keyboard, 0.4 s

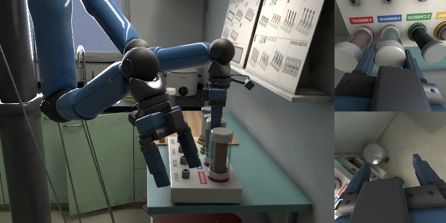R 29 284 546, 36 88 -30, -63 0 -78, 94. L 157 303 882, 0 100 0, 22 0 98, 60. Base. Camera 486, 1 28 96, 100 -2 0

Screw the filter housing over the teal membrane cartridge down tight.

L> e10 z15
